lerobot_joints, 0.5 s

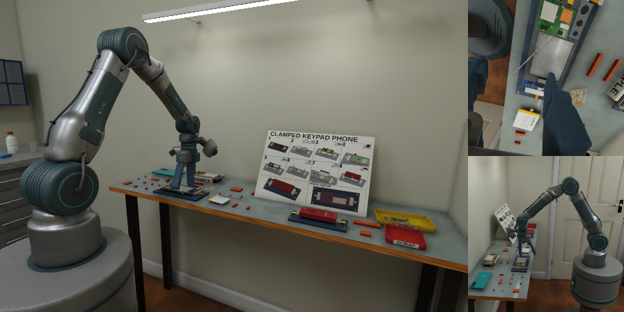R joints 1 27 109 0 44 89, 543 -14 51, 0 0 -100, 100 -1 0, 85. Torso joints 29. Base. Camera -332 -635 405, 88 42 -22, 43 -90 1
{"j1.pos": 1.5, "j2.pos": 26.6, "j3.pos": 108.8, "j4.pos": -0.1, "j5.pos": 44.2, "j6.pos": 89.4, "grip.pos": 95, "t1.pos": 29.1, "forward.pos": 0.0, "left.pos": 0.0, "turn_left.pos": 0.0}

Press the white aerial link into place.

{"j1.pos": -1.7, "j2.pos": 25.1, "j3.pos": 112.4, "j4.pos": -0.2, "j5.pos": 42.1, "j6.pos": 92.9, "grip.pos": 95, "t1.pos": 29.1, "forward.pos": 0.0, "left.pos": 0.0, "turn_left.pos": 0.0}
